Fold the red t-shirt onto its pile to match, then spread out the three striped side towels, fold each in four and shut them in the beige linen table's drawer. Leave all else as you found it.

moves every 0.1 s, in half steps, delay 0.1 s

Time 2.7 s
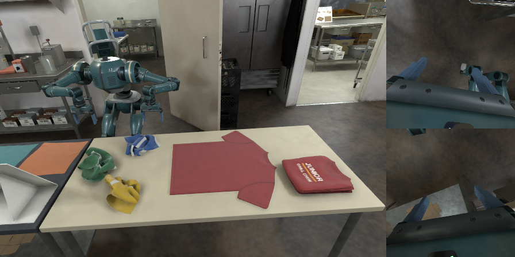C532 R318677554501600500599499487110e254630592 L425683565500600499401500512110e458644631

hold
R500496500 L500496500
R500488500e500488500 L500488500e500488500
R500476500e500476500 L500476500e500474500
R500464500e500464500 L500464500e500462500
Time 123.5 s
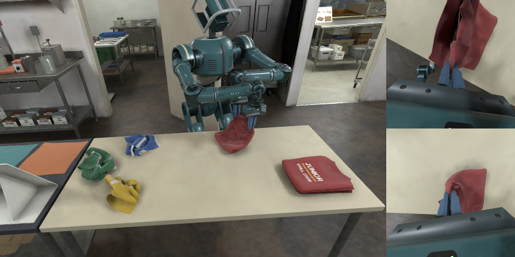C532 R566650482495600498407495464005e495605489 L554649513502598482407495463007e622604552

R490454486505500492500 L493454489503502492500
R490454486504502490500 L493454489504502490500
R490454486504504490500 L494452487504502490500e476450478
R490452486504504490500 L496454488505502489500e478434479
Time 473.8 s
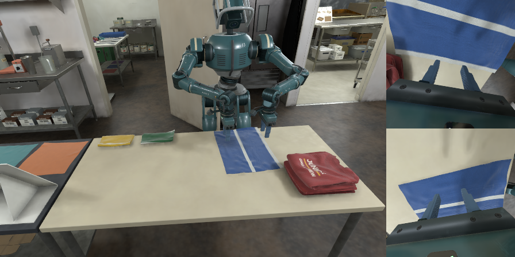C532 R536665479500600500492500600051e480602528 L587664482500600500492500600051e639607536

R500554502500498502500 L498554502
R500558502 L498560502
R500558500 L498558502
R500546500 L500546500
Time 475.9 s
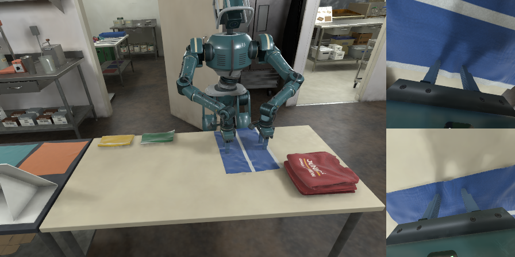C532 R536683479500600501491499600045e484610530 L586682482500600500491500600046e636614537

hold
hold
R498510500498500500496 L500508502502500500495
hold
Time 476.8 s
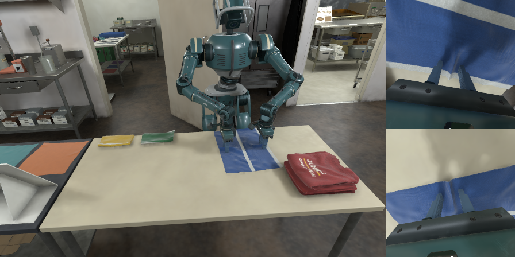C532 R536683480500600500491500600038e484610530 L586682482500600500491500600037e635614537

hold
R500508498500500500495 L500508502502500500496
L500510502
R500508500498500500496 L500510502502500500495
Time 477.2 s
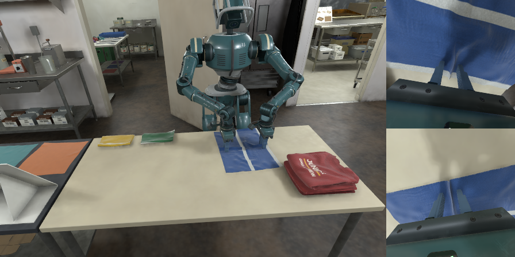C532 R536683479500600501491499600029e484610530 L586682482500600500491500600030e635614537

hold
R498510500500500500496 L502508502502500500497
hold
R498508500500500500496 L502510502500500500495
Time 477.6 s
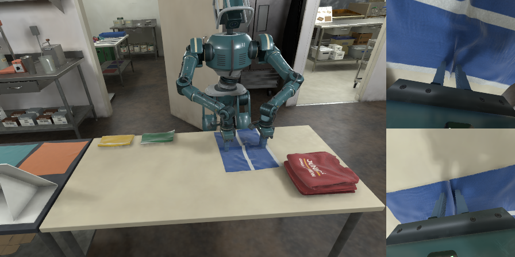C532 R536683479500600500491500600022e484610530 L586682482500600500491500600023e635614537

hold
R498510500500500502495 L500510502502500498495
hold
R498510500500500500496 L500510502502500500495
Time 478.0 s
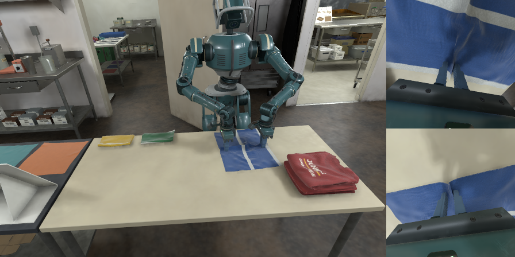C532 R536683479499600500491500600015e484610530 L586682482500600500491500600015e635614537

hold
R498508500500500500494 L502508502502500500494
R498508500500500500494 L502508502502500500494
R498510500
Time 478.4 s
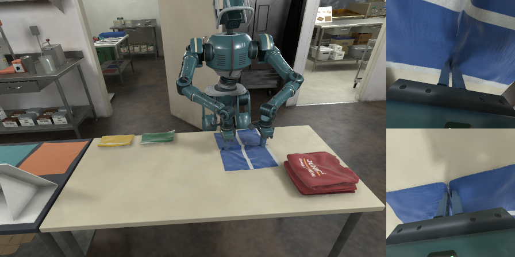C532 R536683479500600500491500600003e484610530 L586682483500600500491500600005e635614537

L502510500500500500500
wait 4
L502508500
R498508500
hold
R498510500 L502510500
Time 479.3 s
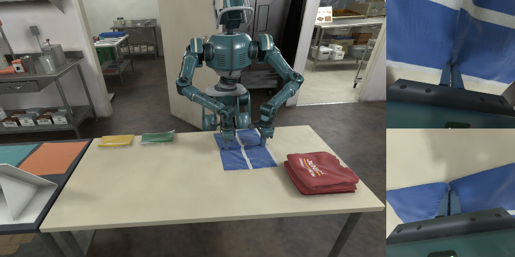C532 R536683479500600500491500600003e483610530 L586682483500600500491500600004e635614537

hold
hold
hold
L502508500
hold
R498508500
L502510500
hold
R498510500
hold
hold
hold
hold
hold
L502508500
hold
R498508500
L502510500
hold
R498510500
hold
hold
hold
hold
hold
hold
L502508500
R498508500
hold
R498510500 L502510500
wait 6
R498508500 L502508500
hold
R498510500 L502510500
hold
hold
hold
R498496500 L502494500
R498478502 L502478500
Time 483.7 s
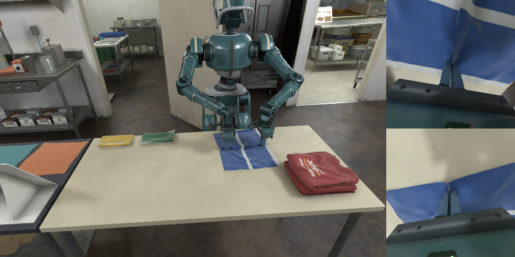C532 R536683479500600500491500600003e483610530 L586681483500600500491500600003e636614537

R499454506 L500456500500502500495
R499440512500502500500 L500440504500504500500
R494438519502506500500 L499436508500506500500
R493440527502508500500 L499438512500506500500
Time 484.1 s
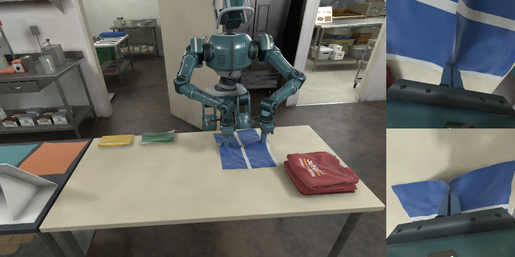C532 R535672482500600500493500600003e478606530 L586670483500600500494500600002e639609536

R492440531500506500500 L500440514502506500500
R494440532500504500500 L500440514
R497442530e478470500 L500440516
R499440528 L500440518500502498500
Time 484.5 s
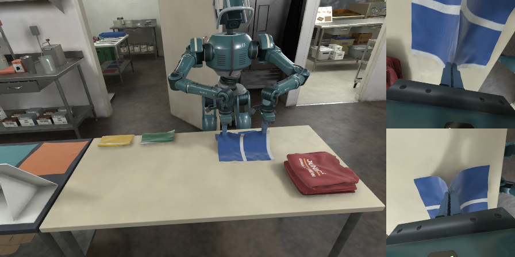C532 R534660487500600500497500600003e472600530 L586659486500600500497500600002e642604536

R499438526 L500440520e512470497
R499438526 L500438522e514470500
R499440526 L499440526e516474502
R501442528 L499442530
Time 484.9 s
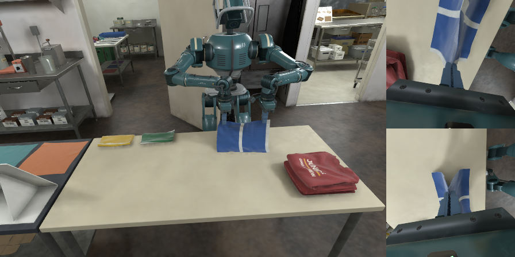C532 R534647493500600500497500600003e468594531 L586645491501600500497500600002e645598536

R500448536 L500448538
R497458544 L499456546
R498474554 L500474556e529476511
R499492562 L499490564e531478514
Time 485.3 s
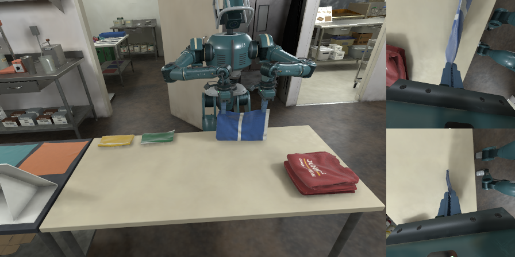C532 R534636501500600500497500600003e465591532 L586635500500600500498500600002e650594537

R499502566 L499500566e528494515
R498502568 L499502566e524504515
R498502568 L498502568e519504512
R498502568 L498502568e519506512
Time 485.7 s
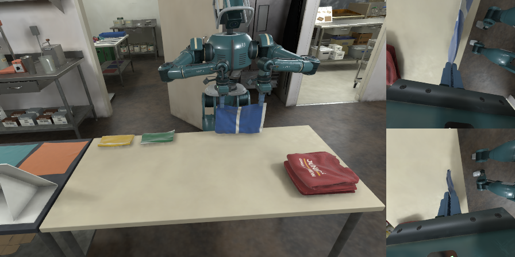C532 R533636516500600500497500600003e461592534 L585635514500600500497500600002e655593540

R499504566 L499504566e513504510
R498508566502500500500 L497506564
R499518562 L497516560
R498530552 L500528554
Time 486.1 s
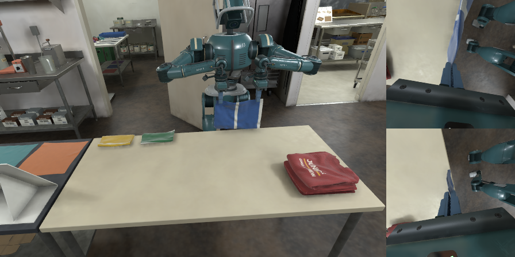C532 R533637530500600500497500600003e459594536 L585636528501600500498500600002e657595542

R500546536 L500546538
R499556524 L499556524
R501550512 L499552512
R499538506 L499538506500500502500
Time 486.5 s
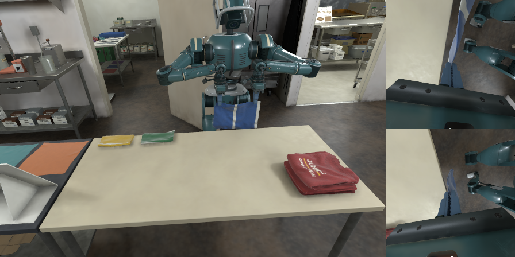C532 R533648537500600500497500600003e458600537 L585647536501600501497499600002e658600544

R500520504 L500520502
hold
R500500500
hold
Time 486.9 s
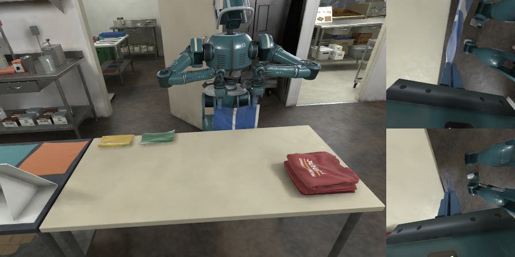C532 R533651538500600500497500600003e458601538 L585649536500600501497499600002e659602545

hold
hold
hold
hold
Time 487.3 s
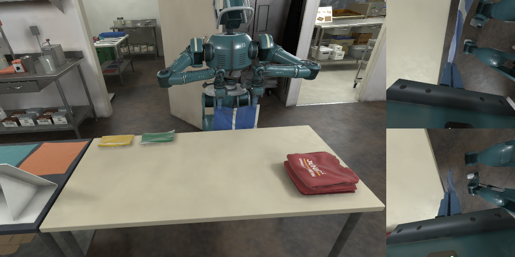C532 R533651538500600500497500600003e458601538 L585649536500600501497499600002e659602545

hold
R501514494 L500514496
R501528488500502500500 L501528490
R500542478 L500544480
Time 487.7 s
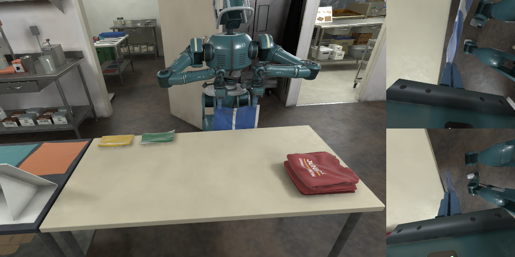C532 R533654537500600500497500600003e458603538 L585652535500600501497499600002e659603546

R502550468 L500552468498500500500
R503552458e504510500 L501552460
R501548452e506508499 L501546454
R502540448 L502542450
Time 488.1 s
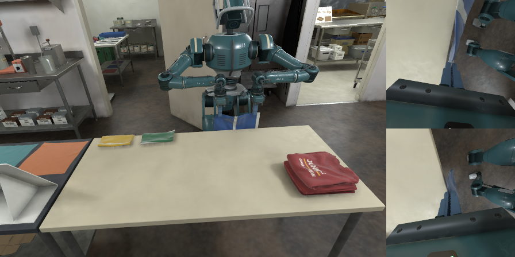C532 R533664528499600501498499600003e459605538 L585663527500600500497500600002e657607546

R500536444 L500536444
R501528440 L501530440
R501522438 L501524438
R501518436 L501518436
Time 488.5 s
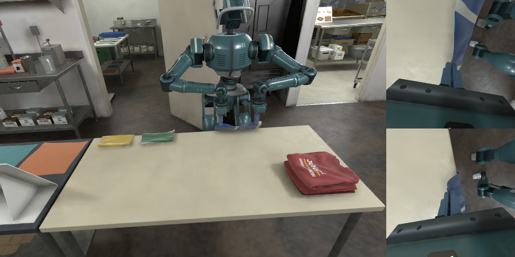C532 R533671517500600501498499600003e462607537 L585669516500600500497500600002e653609544

R501516434 L501516436
R501514434 L501514434
R502512434 L502512434e472492481
R501510434 L501510434
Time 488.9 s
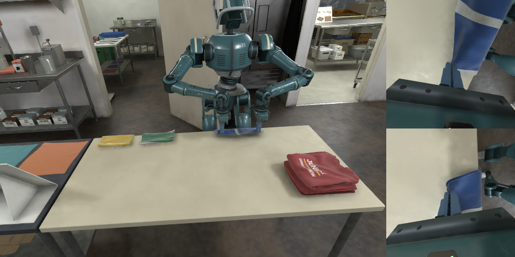C532 R534674503500600501498499600003e467608535 L586673502500600500497500600002e648609541

R503510434 L502512434
R501512434 L501514436
R501514434498500500500 L501514436
R501518434 L501518436
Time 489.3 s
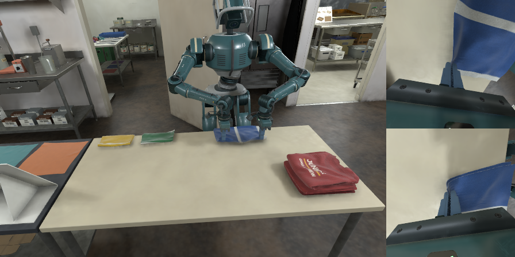C532 R534677489500600501498499600003e475608532 L586675488500600500497500600002e640609537

R501520438 L501520438
R500518450 L502518450
R500512464 L500512464
R502506482 L500506482
